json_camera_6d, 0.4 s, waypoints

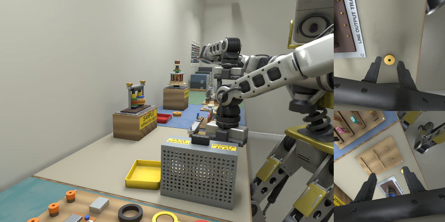R 255 -62 931, -2 98 22, 83 14 -55, 58. L 170 159 660, -2 97 23, 83 15 -55, 36. Base. Camera 335, 2 -98 -22
{"right": {"position": [0.255, -0.062, 0.931], "rotation": [0.563, -0.168, 0.809, 0.826, 0.139, -0.546], "gripper": 0.058}, "left": {"position": [0.170, 0.159, 0.660], "rotation": [0.564, -0.174, 0.807, 0.826, 0.146, -0.545], "gripper": 0.036}, "base": [0.000, 0.000, 0.000]}

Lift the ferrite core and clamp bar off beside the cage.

{"right": {"position": [0.255, -0.061, 0.931], "rotation": [0.561, -0.169, 0.810, 0.827, 0.137, -0.545], "gripper": 0.058}, "left": {"position": [0.155, 0.085, 0.676], "rotation": [0.951, -0.048, 0.307, 0.310, 0.218, -0.925], "gripper": 0.039}, "base": [0.000, 0.000, 0.000]}
